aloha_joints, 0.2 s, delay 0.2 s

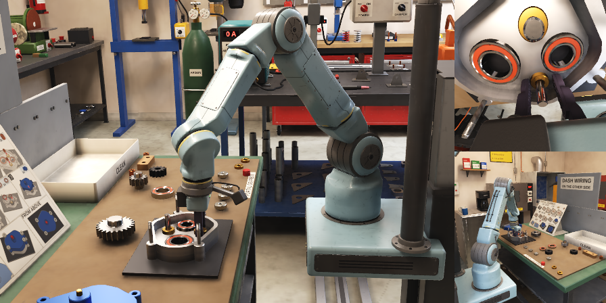R joints -36 32 11 105 -22 51 35, 417 345 48, 1 0 -100, 5 -100 0, 33. Torso joints 468. Base. Camera 208 1418 563, 13 -95 -30, -99 -12 -3
[-0.630, 0.550, 0.193, 1.834, -0.384, 0.890, 0.617, 0.45, 0.468, 0.000, 0.000, 0.000]

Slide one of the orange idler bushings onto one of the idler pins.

[-0.621, 0.475, 0.205, 1.773, -0.401, 1.045, 0.548, 0.45, 0.468, 0.000, 0.000, 0.000]
